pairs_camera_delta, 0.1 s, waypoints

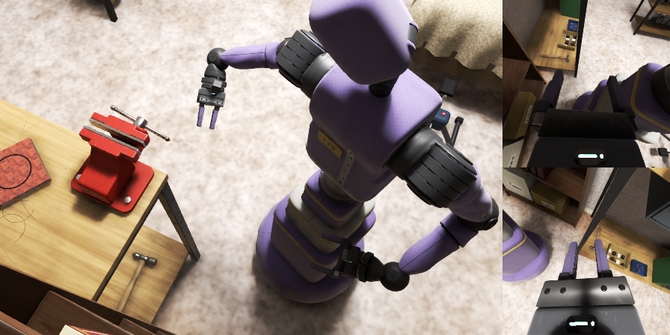R -125 -121 1179, -20 98 6, -93 -17 -34, 25. L 168 203 1037, -84 -22 49, 42 -85 33, 68. Camera 1819, 0 -42 -91

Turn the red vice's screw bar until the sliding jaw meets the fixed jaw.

R: position x=-80 y=+1 z=-45 rotation rx=-7.9 ry=+20.3 rz=+14.2 grip=-25 | L: position x=+1 y=+0 z=+1 rotation rx=+0.0 ry=+0.0 rz=+0.0
